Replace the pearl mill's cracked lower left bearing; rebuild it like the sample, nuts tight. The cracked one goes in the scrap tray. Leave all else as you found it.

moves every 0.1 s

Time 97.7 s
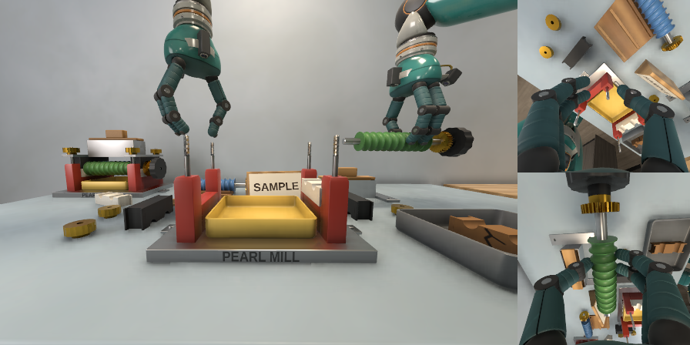C506 R578491339500600501498501400031t500476644i512524646m488524646e617449277 L473489327500600499573500568038t500528646i512473646m488473647e410435292 E501506

L447504517500488500500
L448504517500488500500
L448504517500488500500
L447504517501488501500e478504484
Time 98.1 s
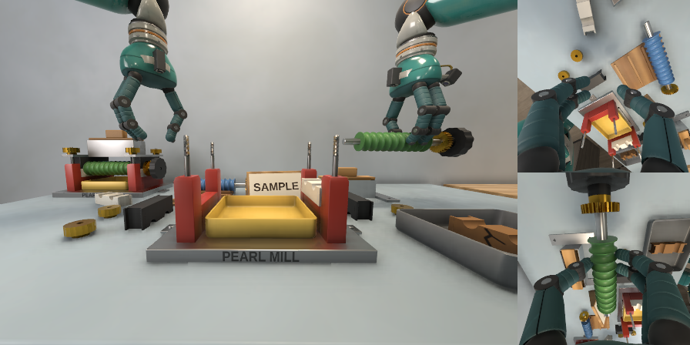C506 R578491339500600501498501400031t500476644i512524646m488524646e617449277 L450490334501600499559500580038t500528646i512473646m488473647e397439285 E501506

L448505516501488501500
L451506515500489500500
L457513513500490500500
L464520512500492501500
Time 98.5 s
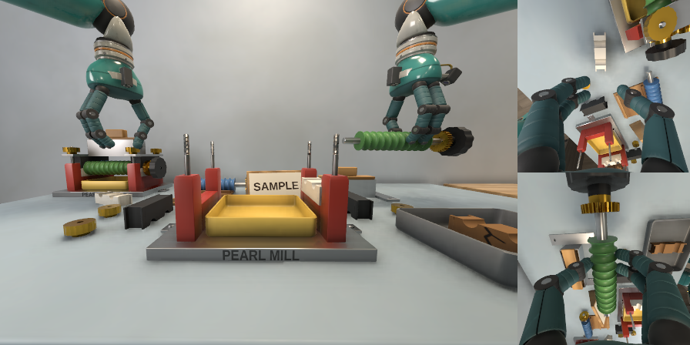C506 R578491339500600501498501400031t500476644i512524646m488524646e617449277 L431495341501600500546500589038t500528646i512473646m488473647e389442280 E501506

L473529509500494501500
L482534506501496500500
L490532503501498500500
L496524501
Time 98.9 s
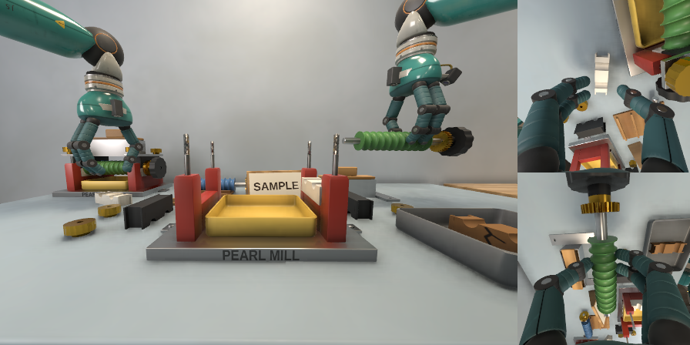C506 R578491339500600501498501400031t500476644i512524646m488524646e617449277 L424508343500600500541500591038t500528646i512473646m488473647e386447279 E501506

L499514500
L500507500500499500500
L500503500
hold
